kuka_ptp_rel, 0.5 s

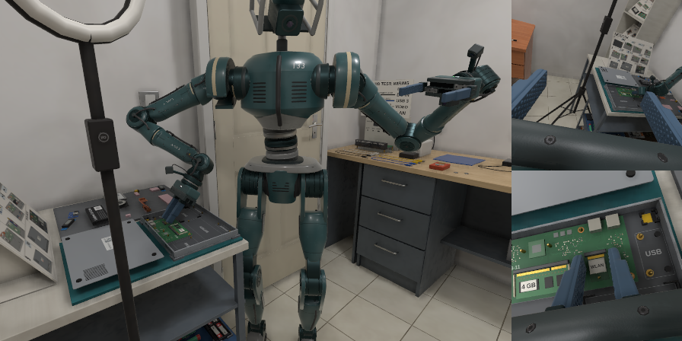R joints 28 67 -89 129 -3 -89 -55, 296 -344 838, 48 -45 -75, -68 -74 1, 28. L joints -21 44 61 117 132 -86 139, 307 372 1217, 51 -85 -15, -84 -53 11, 110. Torso joints 482. Base. Camera 1094 90 1234, -95 -17 -27, -17 99 -2

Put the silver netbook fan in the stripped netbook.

R: PTP_REL {A1 1.03, A2 5.20, A3 3.40, A4 5.83, A5 6.51, A6 -3.65, A7 2.34}
R: GRIP(65.7)
L: PTP_REL {A1 -0.03, A2 -0.05, A3 0.06, A4 0.10, A5 0.00, A6 0.00, A7 0.03}
